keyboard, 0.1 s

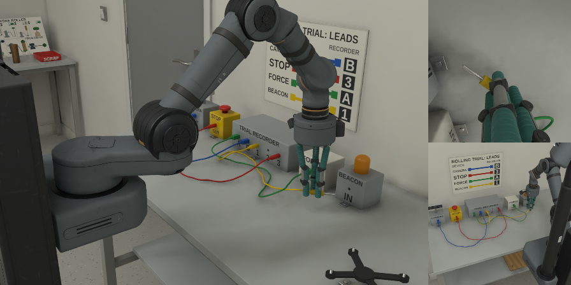R 253 548 1044, 5 100 -2, -36 0 -93, 19. Base. Camera 604, 0 37 93, 100 0 0

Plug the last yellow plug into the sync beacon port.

> d1 r7 s7 q7 x10
